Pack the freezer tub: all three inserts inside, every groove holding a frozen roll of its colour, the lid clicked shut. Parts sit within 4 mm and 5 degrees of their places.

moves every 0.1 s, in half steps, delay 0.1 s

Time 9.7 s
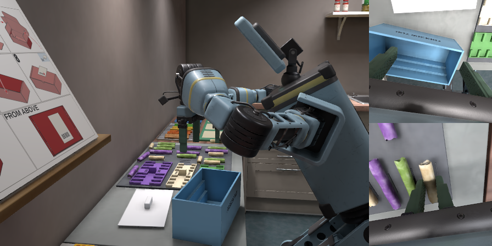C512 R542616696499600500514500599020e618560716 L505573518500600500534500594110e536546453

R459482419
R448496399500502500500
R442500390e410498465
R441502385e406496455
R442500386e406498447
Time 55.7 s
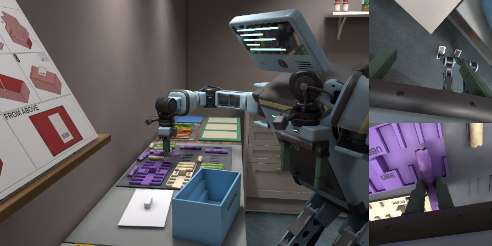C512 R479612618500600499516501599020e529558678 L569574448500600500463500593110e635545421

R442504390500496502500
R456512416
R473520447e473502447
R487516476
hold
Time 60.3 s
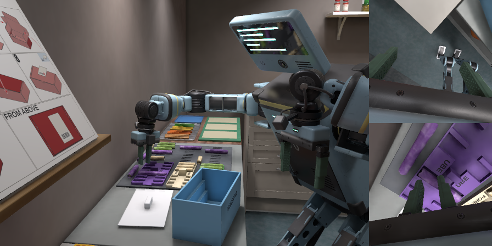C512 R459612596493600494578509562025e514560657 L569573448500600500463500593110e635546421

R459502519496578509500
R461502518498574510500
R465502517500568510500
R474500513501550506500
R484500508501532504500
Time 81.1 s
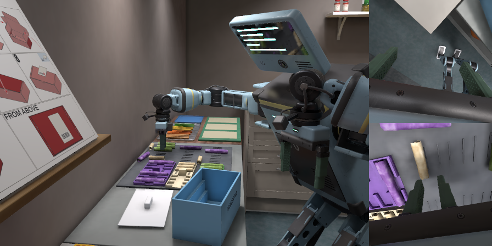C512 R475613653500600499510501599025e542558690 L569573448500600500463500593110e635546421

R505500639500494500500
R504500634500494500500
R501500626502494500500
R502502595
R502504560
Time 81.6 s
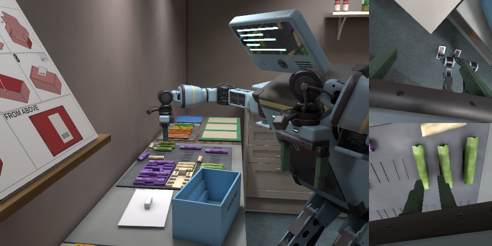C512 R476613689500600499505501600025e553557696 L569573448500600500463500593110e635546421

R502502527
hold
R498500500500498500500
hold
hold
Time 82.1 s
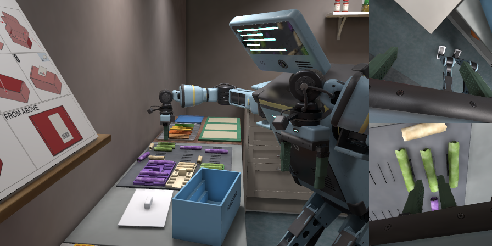C512 R476613695500600499504501600025e554557696 L569573448500600500463500593110e635546421

R498510500500502500503
R496522499
R498538501
R500550502
R500544500
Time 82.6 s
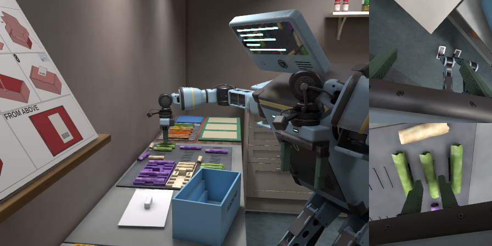C512 R476619695500600499505501600028e553557696 L569573448500600500463500593110e635546421

R500528500
R500512500
hold
R500500500
hold
R500500500500500500491
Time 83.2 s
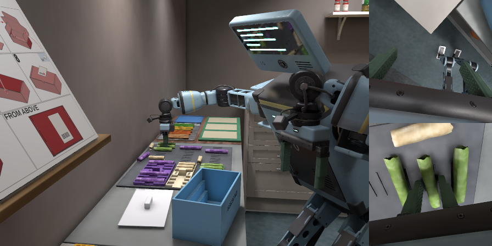C512 R476625695500600499505501600028e553558696 L569573448500600500463500593110e635546421

hold
hold
hold
hold
hold
R500480500
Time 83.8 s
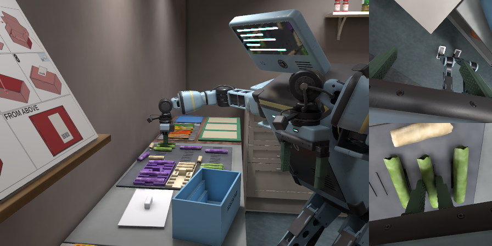C512 R476625695500600499505501600019e553558696 L569573448500600500463500593110e635546421

R500460498
R508446485
R514444466500502500500
R528462435
R539484404500502500500
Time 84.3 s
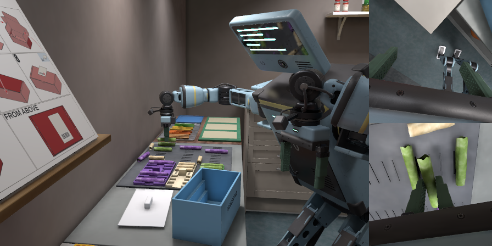C512 R478613690499600499506501600019e555556697 L569573448500600500463500593110e635546421

R547498386
R551500376498502500500
R554502373498504500500
R554502373
R552502373498502500500
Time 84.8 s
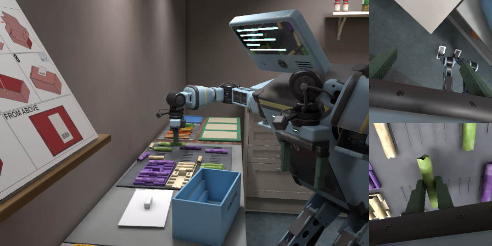C512 R491612658499600499508501600019e559555698 L569573448500600500463500593110e635546421

R552502373498504500500
R553502371
R552502373498502500500
R552500373498502500500e425514454
R554500373e417512442
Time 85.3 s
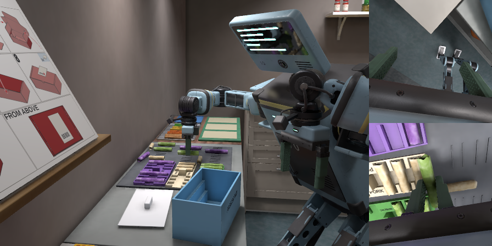C512 R506612623499600499510501599019e547559693 L569573448500600500463500593110e635546421

R552498375500504500500e409514423
R554502375e408522411
R551502378498504500500e414520396
R547504388e425514392
R536512416
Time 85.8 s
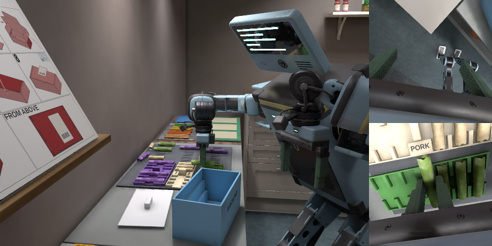C512 R520612590499600499513501599019e523563670 L569574448500600500463500593110e635545421

R522518448
R510514476
hold
hold
hold
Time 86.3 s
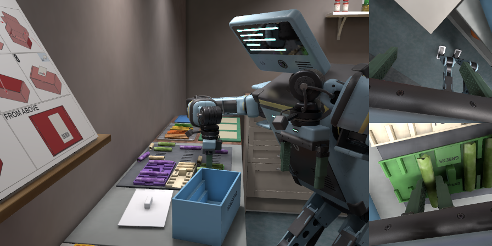C512 R525615580499600499513501599019e515566657 L569573448500600500463500593110e635546421

hold
R503508503500502498500
R507518504
R505528503
R502536500
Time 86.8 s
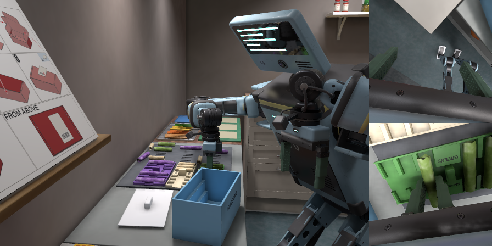C512 R525618580500600499514501599019e515567657 L569573448500600500463500593110e635546421

R500532500
R500522500
hold
R500502500
hold
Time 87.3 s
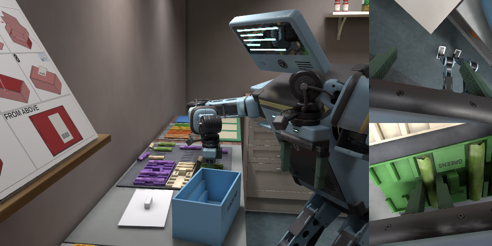C512 R525624580500600499514501599019e516570658 L569573448500600500463500593110e635546421

hold
R500500500500500500506
hold
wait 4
R500482500
R500462502
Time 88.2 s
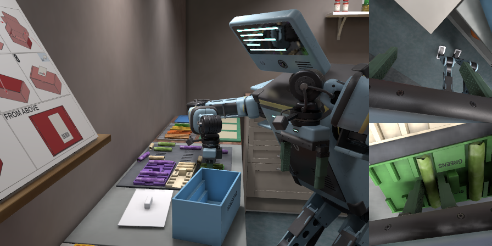C512 R525623580500600499514501599025e516570658 L569573448500600500463500593110e635546421

R492450515
R486450536
R474468574
R466490611
R469500632
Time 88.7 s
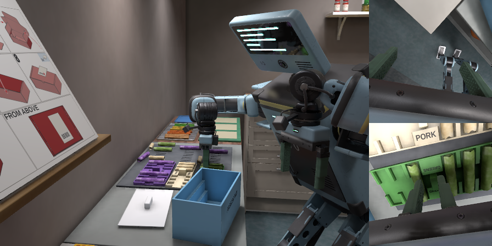C512 R521613592500600499514501599025e520565667 L569574448500600500463500593110e635546421

R478500639502502500500
R490500639
R503500638
R517500638
R530498634e646466551
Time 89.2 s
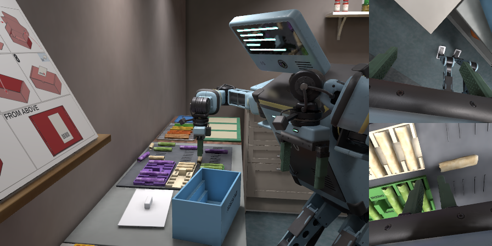C512 R518613629500600499515501599025e552557696 L569574448500600500463500593110e635546421

R543498631502502499500e651476537
R556498628
R567500625
R572502613e643476486
R559502584e609484482
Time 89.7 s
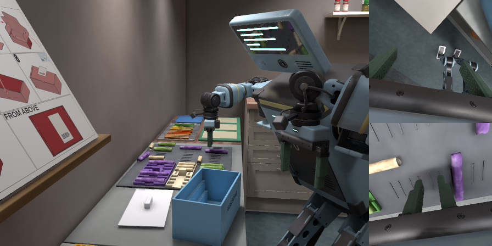C512 R532613664500600499516501599025e595548704 L569574448500600500463500593110e635545421

R540500550e567492485
R519500523
hold
hold
R500500500
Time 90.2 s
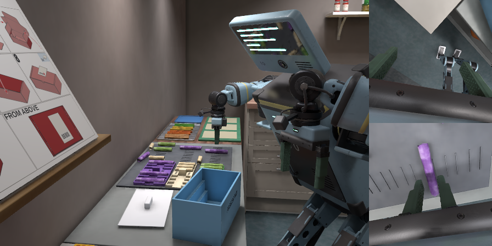C512 R540613674500600499516501599025e612546700 L569573448500600500463500593110e635546421

R500502500500500500503
R498510500
R496522499
R496538499
R498548500e486508505
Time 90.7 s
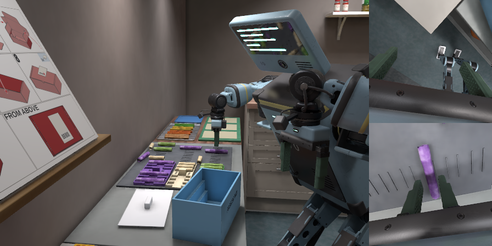C512 R539617674500600499516501599028e611546701 L569573448500600500463500593110e635546421

R500542500e491510504
R500528500
R500514500
hold
hold
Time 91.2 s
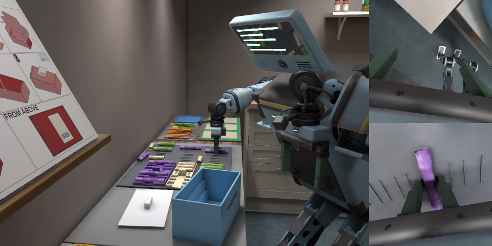C512 R539625674500600499516501599028e608547702 L569574448500600500463500593110e635546421

hold
R500500500500500500491
hold
hold
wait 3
R500484500
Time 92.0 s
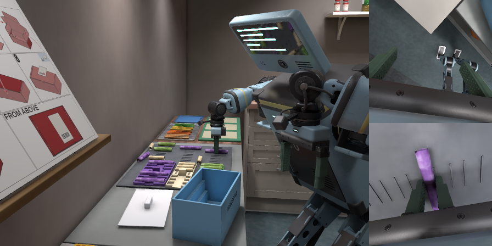C512 R539625674500600499516501599019e608547702 L569573448500600500463500593110e635546421

R499464498
R494448490
R484442480e485502503
R461460454e444510512
R443484427e402516516
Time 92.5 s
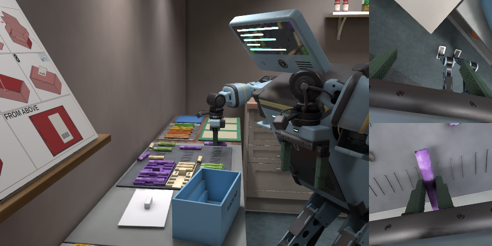C512 R536613670500600499516501599019e608546702 L569573448500600500463500593110e635545421

R429498409e374520514
R422500402e354522499
R421502399e351526486
R421502399500498502500e355532470
R421500399
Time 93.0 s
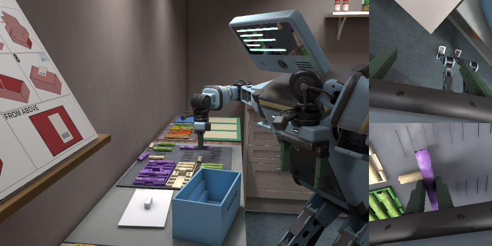C512 R517613645500600500516500599019e573552703 L569574448500600500463500593110e635546421

R421500397
R421502397
R421500397e388524425
R423500398e398516417
R421500397498498501500e408512411
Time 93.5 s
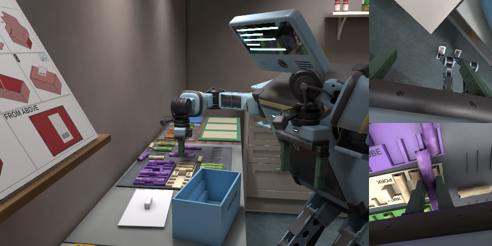C512 R495612617500600500515500599019e538561686 L569573448500600500463500593110e635545421

R421502399
R422500402
R426502405
R432506412
R450512435500498502500
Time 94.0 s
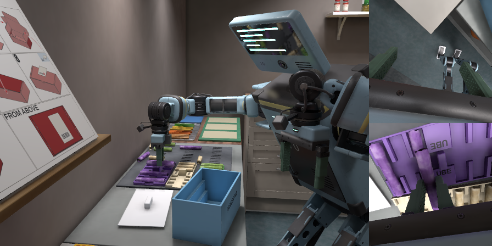C512 R475613590500600499515501599019e516564660 L569573448500600500463500593110e635546421

R468518462
R483514484
hold
R500500502500500500500
hold
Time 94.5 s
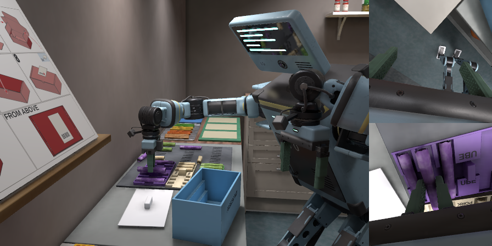C512 R468615582500600499514501599019e511566648 L569573448500600500463500593110e635546421

hold
R502506499e500496500
R505516497e500498500
R503526497
R500534500
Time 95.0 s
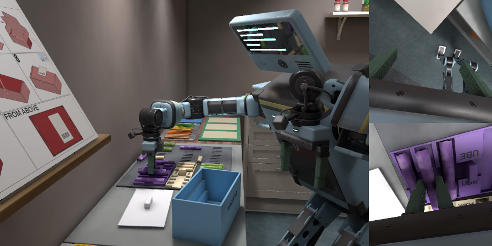C512 R469618582500600499514501599019e511565648 L569573448500600500463500593110e635546421

R500528500
R500518500
R500510500
hold
hold
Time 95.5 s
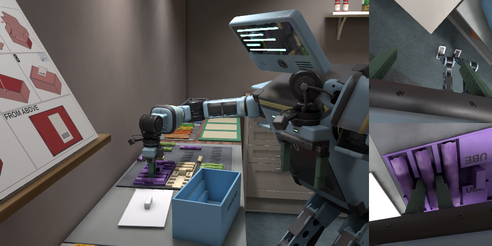C512 R469623582500600499514501599019e511568648 L569573448500600500463500593110e635546421

hold
hold
R500500500
R500500500500500500505
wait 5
R500482500
R500462502
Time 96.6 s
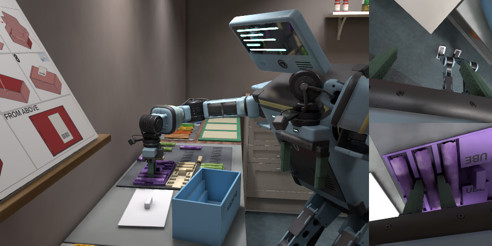C512 R469623582500600499514501599024e511568648 L569573448500600500463500593110e635546421

R499448514
R501450533
R500468570
R499490602
R498498625e542490584
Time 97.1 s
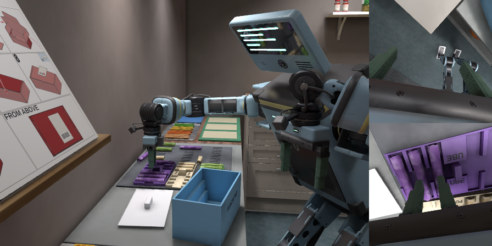C512 R469612590500600499514501599024e513564654 L569574448500600500463500593110e635546421

R500500633e553486588
R501500636500502498500
R500500633
R498502631
R498502621
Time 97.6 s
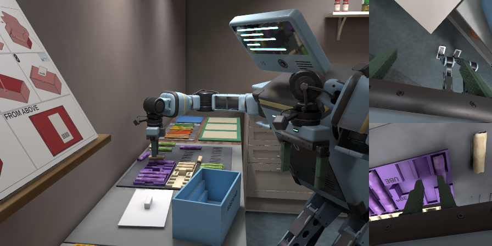C512 R468612626500600499515501599024e528562676 L569573448500600500463500593110e635545421

R499502590
R499500555
R500502525
R500502508
hold
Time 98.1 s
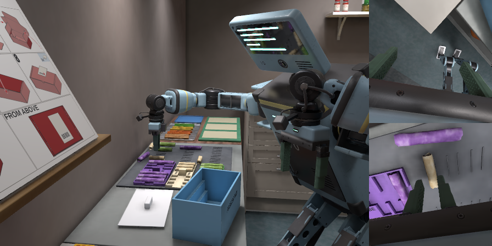C512 R468613647500600499515501599024e536561685 L569573448500600500463500593110e635545421

hold
R498510500502500500504
R496522499
R498538500
R500548500
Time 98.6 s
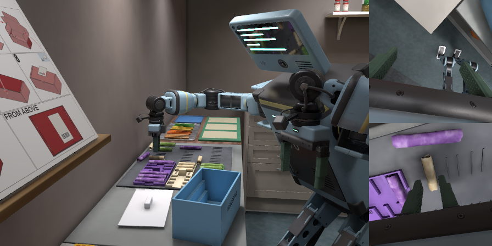C512 R468615647500600500515500599028e536561685 L569573448500600500463500593110e635545421

R500542500
R500528500
R500514500
R500504500
hold
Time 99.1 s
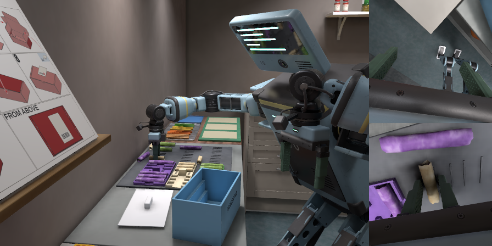C512 R468624647500600500515500599028e536563684 L569573448500600500463500593110e635545421

hold
R500500500498500500491
hold
hold
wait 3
R500484500
